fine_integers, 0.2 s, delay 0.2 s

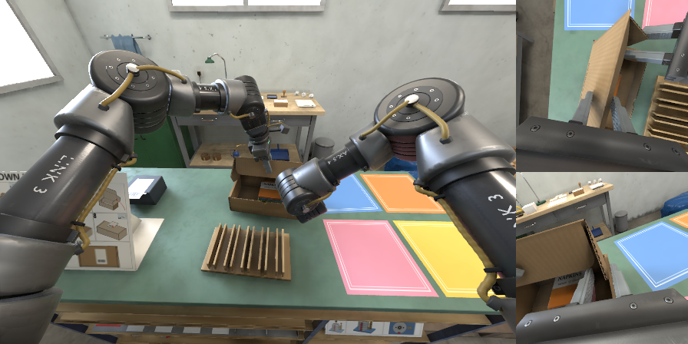R 623 -98 132, 88 -6 -46, -9 -100 -3, 30. L 660 21 182, 13 -28 -95, -99 3 -14, 33. Base. Head 6 38. Camera 136 9 562, 78 8 -62, 10 -99 0
62328,-9827,13162,26652,-1392,16175,3012,65966,2085,18228,20745,-21806,4434,3316,0,0,0,1043,6641

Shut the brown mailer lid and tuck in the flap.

56927,-9942,13585,27077,-222,16404,3011,65929,2078,18103,20735,-21805,4423,3236,12,-2,2,1047,6642
